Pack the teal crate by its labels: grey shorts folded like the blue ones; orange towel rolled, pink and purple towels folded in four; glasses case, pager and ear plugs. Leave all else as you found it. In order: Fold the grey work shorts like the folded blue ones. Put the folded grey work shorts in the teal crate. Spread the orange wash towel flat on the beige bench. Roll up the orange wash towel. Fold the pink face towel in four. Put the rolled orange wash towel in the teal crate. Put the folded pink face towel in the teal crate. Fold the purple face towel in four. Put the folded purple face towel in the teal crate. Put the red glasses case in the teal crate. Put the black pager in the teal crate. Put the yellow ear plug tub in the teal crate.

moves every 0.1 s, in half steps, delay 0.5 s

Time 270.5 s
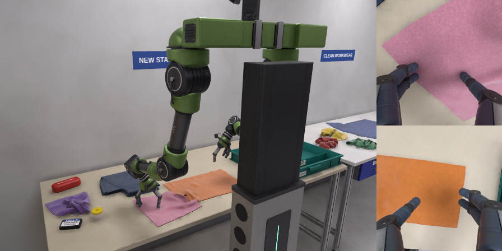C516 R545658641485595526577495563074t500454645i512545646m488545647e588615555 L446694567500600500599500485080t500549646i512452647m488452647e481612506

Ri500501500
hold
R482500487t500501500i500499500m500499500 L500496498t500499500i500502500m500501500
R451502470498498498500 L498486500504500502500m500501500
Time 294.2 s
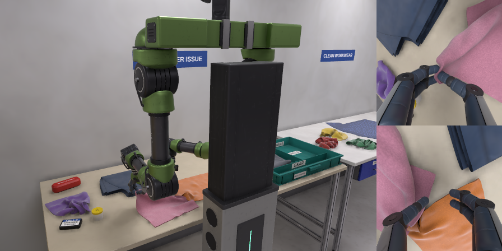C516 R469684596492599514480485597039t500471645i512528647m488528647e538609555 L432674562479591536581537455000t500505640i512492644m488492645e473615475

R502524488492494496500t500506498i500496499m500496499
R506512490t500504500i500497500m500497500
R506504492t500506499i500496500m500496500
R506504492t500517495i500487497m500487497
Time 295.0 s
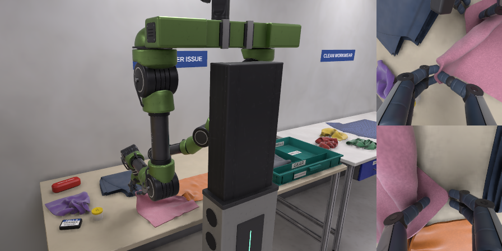C516 R462695590499600502449498586035t500474645i512526646m488526646e518598564 L432674561479591536581537455000t500505640i512492644m488492645e473615474

R508498490i500486495m500485495
R506498490t500516492i500484493m500484493
R504498492t500518490i500483492m500482492
R506500492t500518491
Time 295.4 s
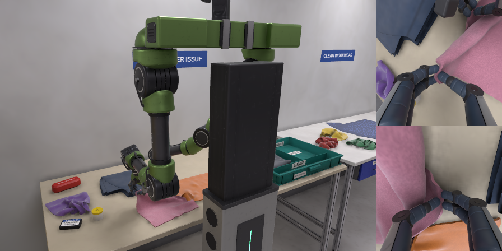C516 R463695589499600502449498586000t500495637i512510642m488511642e520599563 L432674561479591536581537455000t500505640i512492644m488492645e473615474

Rt500516492i500484493m500483493
Rt500515492
Rt500514493i500485494m500484493
Rt500516491i500483492m500482492
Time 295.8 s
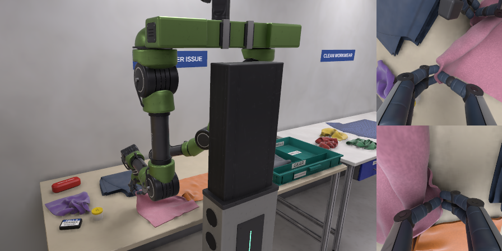C516 R463695588499600502449498586000t500495639i512509643m488510643e521600562 L433673561479591536581537455000t500505640i512492644m488492645e473615474

Rt500519488i500481490m500480490
Rt500520488i500480490m500479490
hold
hold
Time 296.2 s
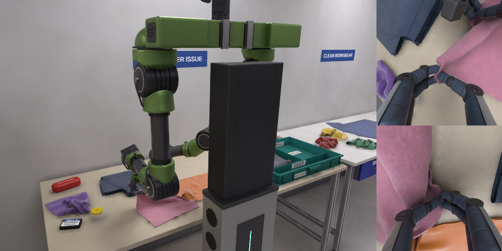C516 R464695587499600502449498586000t500496640i512509644m488511644e522601561 L432673561479591536581537455000t500505640i512492644m488492645e473615474

R508484500506510504500i500480490 L506500500500502502500
R516468503512520508500 L510500500
R524456503518526513500t500521487m500479489 L514502500500502502500
R530452503520530515500 L518502499500502502500
R536456501517532517500 L522502499500504502500
R544460499515534519500 L524500497500506504500
R550464500513536518500 L526500497500508504500
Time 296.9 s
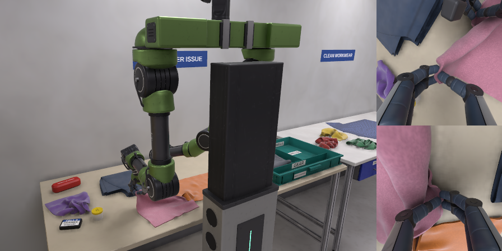C516 R464694587498600503452496587000t500495640i512508644m488510645e526604559 L433674561479591536581537454000t500505640i512492644m488492645e473615474

R552468500511536520500 L526500497500508504500
R552468498511536520500i500480489m500478489 L526500497500508504500
R552468498511536520500t500520488 L526500497502508504500
R552468498511536518500 L528502497502508504500
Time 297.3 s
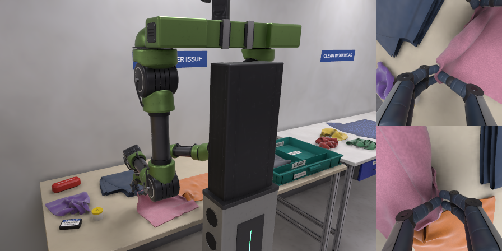C516 R468687588491599514467484593000t500496640i512508645m488510645e541611551 L435674561478590537580538453000t500505640i512492644m488492645e474615472

R552468498511536518500 L528502497500508504500
R552470498511536518500i500480489m500477488 L528502497500508504500
R548470498511534518500t500519488 L524500497500508504500
R536478497508524514500 L518500499
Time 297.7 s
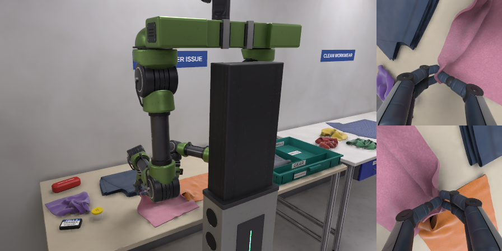C516 R476682588484596523489475596000t500497640i512508645m488510645e555615542 L439674561478590537577540450000t500505640i512492644m488492645e474615470

Ri500479489
Rt500514492i500484492m500485492
Rm500485492
R500498500t500489509i500503505m500503505
